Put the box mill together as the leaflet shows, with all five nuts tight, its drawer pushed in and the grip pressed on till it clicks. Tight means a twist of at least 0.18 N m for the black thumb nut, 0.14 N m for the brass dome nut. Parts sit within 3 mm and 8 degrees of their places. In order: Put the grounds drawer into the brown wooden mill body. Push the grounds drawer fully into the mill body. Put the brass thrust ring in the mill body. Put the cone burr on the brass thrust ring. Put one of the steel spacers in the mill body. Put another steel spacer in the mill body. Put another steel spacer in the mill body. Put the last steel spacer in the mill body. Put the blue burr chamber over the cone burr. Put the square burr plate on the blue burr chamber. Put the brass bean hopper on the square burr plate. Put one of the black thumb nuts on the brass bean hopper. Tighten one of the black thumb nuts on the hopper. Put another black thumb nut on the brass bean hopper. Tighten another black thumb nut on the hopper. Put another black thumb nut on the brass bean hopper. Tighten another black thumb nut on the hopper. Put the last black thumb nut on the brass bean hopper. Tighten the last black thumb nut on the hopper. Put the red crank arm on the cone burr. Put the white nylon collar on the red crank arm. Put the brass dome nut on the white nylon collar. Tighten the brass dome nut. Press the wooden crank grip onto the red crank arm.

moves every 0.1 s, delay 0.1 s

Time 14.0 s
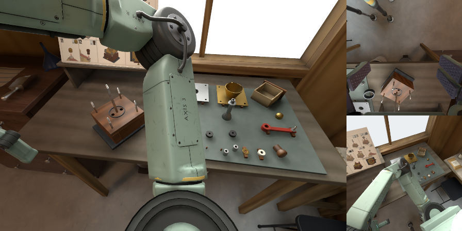C548 R429554279500600500401500513120e495532327

hold
B501497500
B503489500
B506479500
B509471500
B510468500
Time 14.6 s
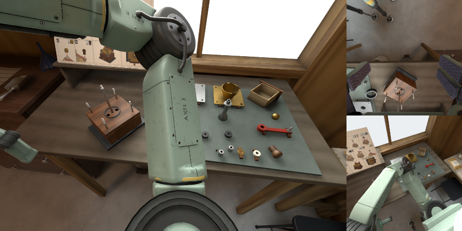C548 R428554279500600500401500513120e494532327

B509469500
B507475500
B504485500
hold
hold
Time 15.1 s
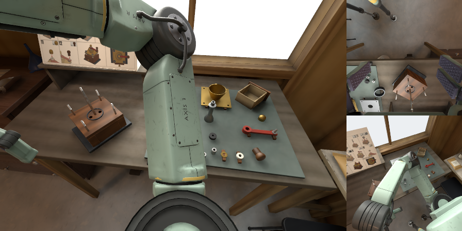C548 R428554279500600500401500513120e494533326

hold
hold
hold
hold
R506502504500503500460
R515504509500506500460
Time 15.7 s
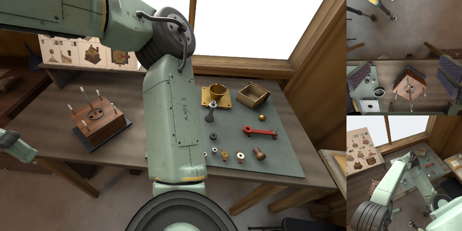C548 R429554279500600500401500513120e496533327

R528507518500511500460
R537509524500514500460
R545511529500518500460e562511499
R547511531500519500460e569507490
R547511531500519499460e571504481
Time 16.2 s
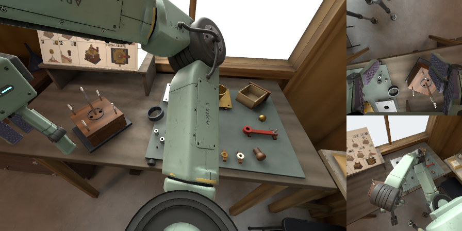C548 R446559291499600500407499537086e522538327

R547511530500519499460e570503474
R547511530500519499463e568501466
R548511530500519499500e561506465
R548512531500519499500e555505460
R547512531500519500500e549501454
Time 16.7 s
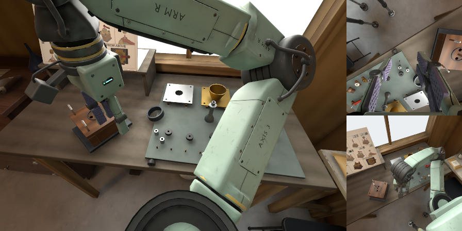C548 R471565307500600500426500567040e556541310

R547511531500519500500e543501453
R547511530501519499500e535500455
R547511531501519499500e528499458
R547511531500519499500e523505466
R547511531500518500500e518508473
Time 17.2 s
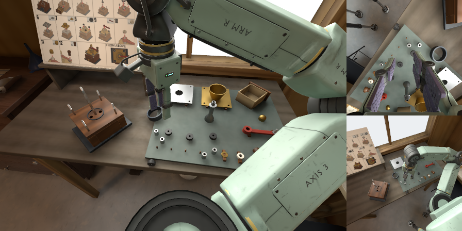C548 R496571323500600500453500588035e575543287

R547512531501519499500e514499469
R547512531501519499500e510495472
R548511531501519499500
R547511532501519500500
R547512532501519499500
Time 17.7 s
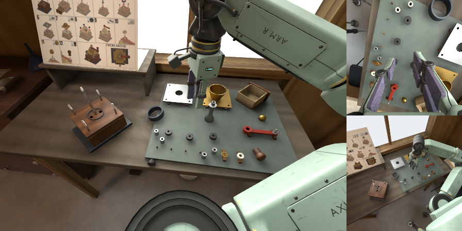C548 R524578341499600499489500599035e581544276

R547512532501519499500
R547512532501519499500
R547512532501519499500
R547512532500519499500
R547511533500520499500
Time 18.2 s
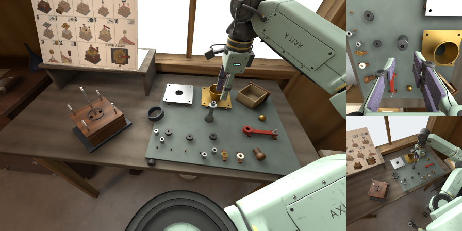C548 R547584355500600500520501598035e582548276

R546511533501519499500
R546512532501519499500
R547512532501519499500
R546512533501519499500
R545512533501519499500
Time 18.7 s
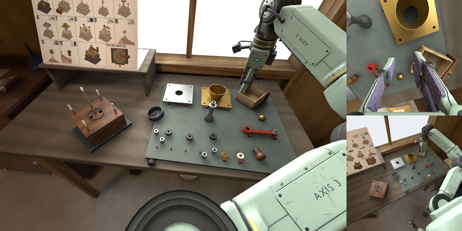C548 R572590371499600499553501585035e579551286

R546512534501520499500
R545513533501519499500
R538516528501516499500
R527517521501511498500
R514512513501506498500
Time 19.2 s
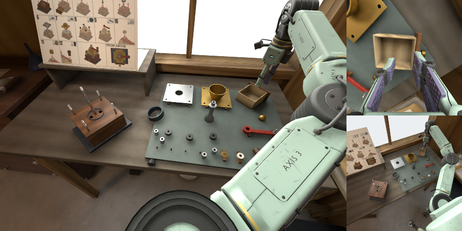C548 R595597386498600499577502564035e570555302

hold
hold
hold
hold
hold
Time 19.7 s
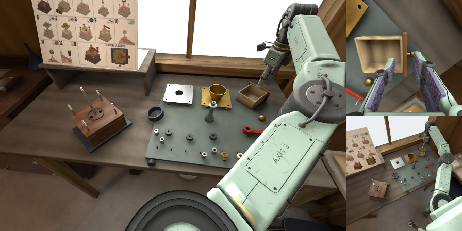C548 R597599388500600500579500561035e569556304

hold
R499500502
hold
hold
hold
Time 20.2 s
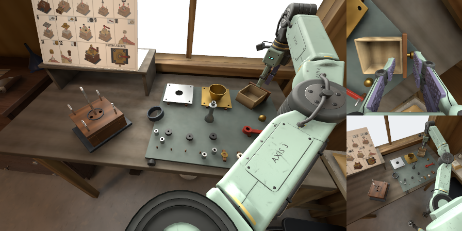C548 R597599389500600500579500561035e569556304

R500503500
R499508499
R499513499
R500514499500499500500
R500513499
R499511500
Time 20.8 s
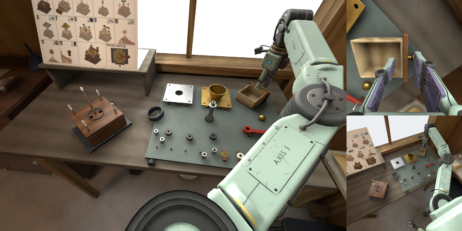C548 R597604388500600500579500562035e571559303

R499506500
hold
hold
R500501500500500500464
hold
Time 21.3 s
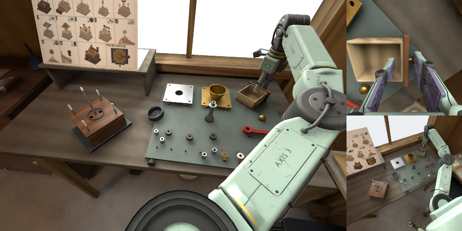C548 R596606388500600501579499562034e572559302

hold
hold
hold
hold
hold
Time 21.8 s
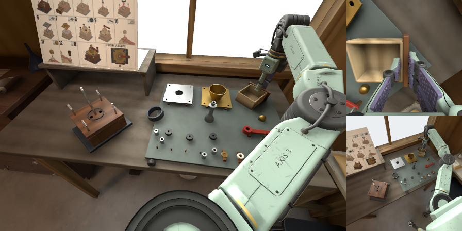C548 R596606388500600500579499562014e572559302

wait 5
R501501499
hold
hold
hold
R500488499
R499475499
R492463500500498500500
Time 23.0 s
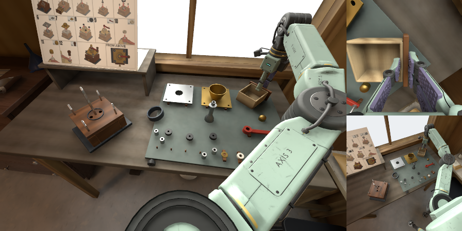C548 R596600388500600500578500562014e571557302

R482461499499495500500
R468469498499492500500
R456477497500489500500
R449484496500487500500
R445486496500486501500
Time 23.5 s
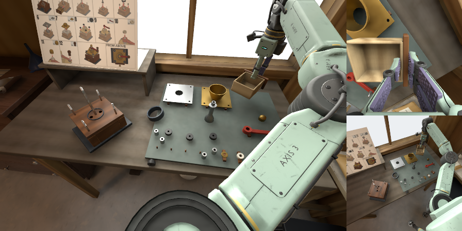C548 R579587387501600501568499573014e570549299

R445488496499487501500
R444488497499487501500
R444488497499486501500
R444488496500486501500
R444488496500486501500
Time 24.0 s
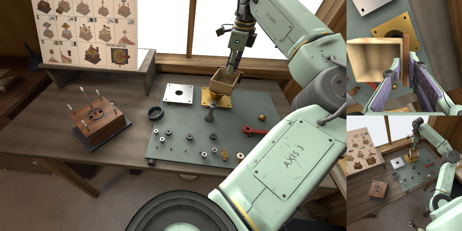C548 R550581385501600500548499588014e568545300

R445488497500486501500
R444488497499486501500
R444488496500486501500
R446488496500487500500
R445488496500487500500
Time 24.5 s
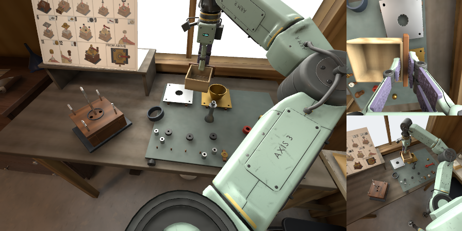C548 R521574383501600501525499597014e560541306

R444488496500486501500
R444489496500486501500
R444491497500486500500
R445494497500487500500
R445497496500487501500
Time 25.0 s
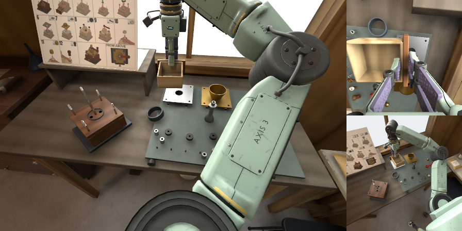C548 R491569381501600501500499600014e547538316

R445498496500486501500
R445499496500486500500
R444500496500487500500
R443500496500487500500
R445500497500487500500
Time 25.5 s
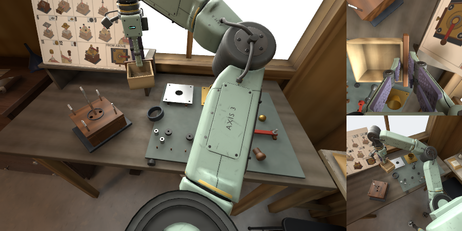C548 R462569379500600500475500597014e528537325

R444500496500486501500
R444501496500486501500
R444500496501486501500
R443500496501486500500
R444500496501487500500
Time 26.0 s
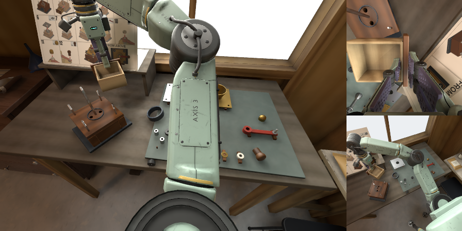C548 R433569377500600500452500587014e504538330

R443500496500487501500
R445501496500487501500
R446502496501487500500
R453508497501488500500
R460514497501490500500
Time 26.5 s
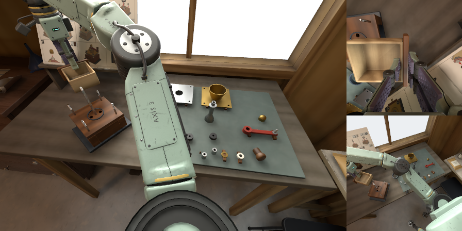C548 R404571374500600500432500574014e474541327

R474524499501494501500
R483532500501496501500
R493539501
R498543501
R500546500
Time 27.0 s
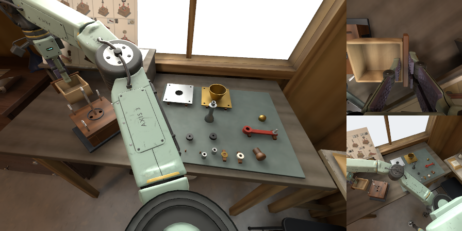C548 R396588374499600501428499569014e472549329

R500543500
R500533500
R501521500
R501510499
R500503500
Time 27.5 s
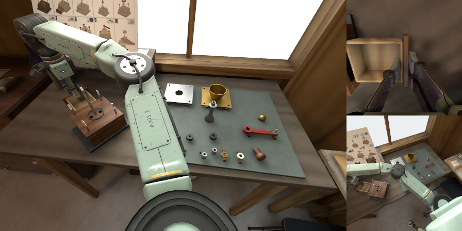C548 R396604374499600501428499569014e476556333

hold
hold
R502500497499499499500
R504501495
R505501494499499499500
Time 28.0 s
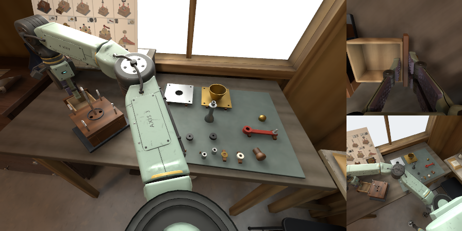C548 R397604373500600500427500568014e477557333

R505500494
R505500494
R505499496
R503499498
hold
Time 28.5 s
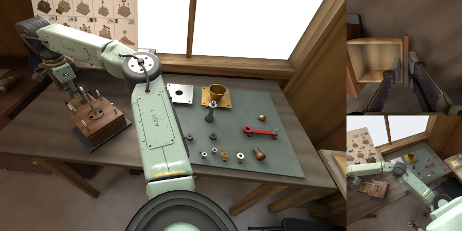C548 R399604371500600500427500568014e480556334

hold
hold
R505500495
R510500491
R515499487
R517499485
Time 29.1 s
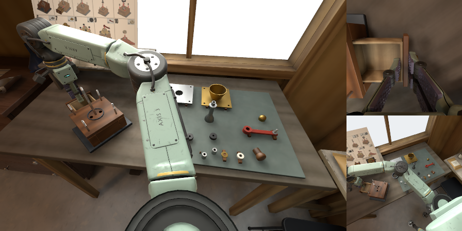C548 R402604368500600500427500568014e486556335

R517500484
R517500484
R514500486
R512500489499500499510
R507500493499500499507
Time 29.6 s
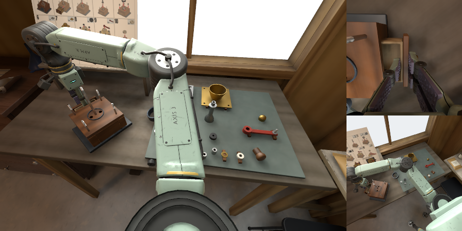C548 R410604360500600500427500568015e496555336

hold
R500500500500500500500
hold
hold
R500494500
R499488501
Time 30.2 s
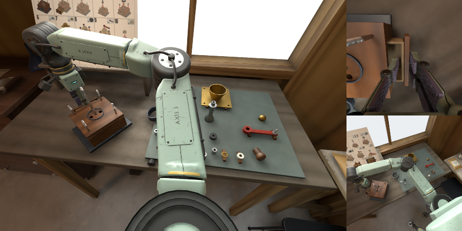C548 R411604359501600500427501568021e497554336

R494486505
R489489510
R485497515
R484504516
R490511509
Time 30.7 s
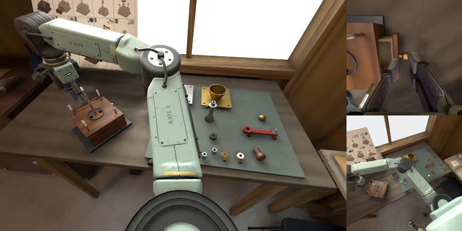C548 R405600365501600499427501568021e489553335

R498515501
R507511494
R511504491
R512500489
R511500490
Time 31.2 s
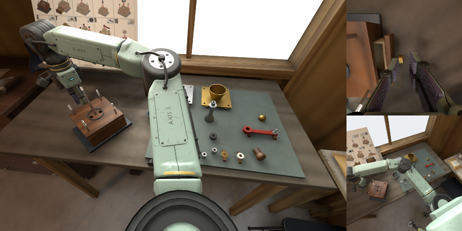C548 R408604362501600500427500568021e493555336

R508500492
R505500495
hold
R501500499
hold
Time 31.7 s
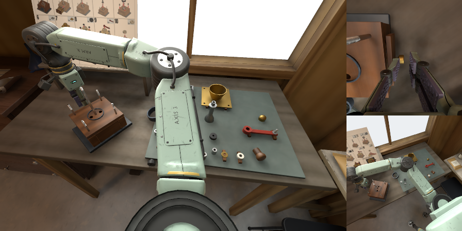C548 R410604360501600500427500568021e497554336

hold
R501483501500501500500
R503466502500503500508
R512455502500509500500
R523457502500515500500
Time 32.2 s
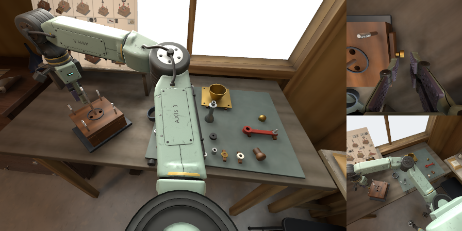C548 R413593361501600500431500572029e497549334

R533458502500519500500
R539460500499521500500
R541466497499522500500
R542472495500523500500
R544483491500523499500
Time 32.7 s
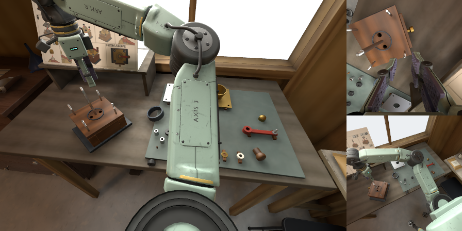C548 R432574360499600500463500593029e513538329

R545494487499523499500
R547505482499523500500
R549512479499523500500
R548516477499522499500
R548517477499522499500e549509478
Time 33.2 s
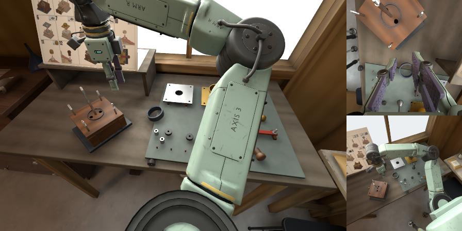C548 R457576350500600500503500600029e539535319

R549518477499522500500e549517478
R550518477499523500500e548516473
R550518476499523500500
R549517476499523499500
R548517476499522499500
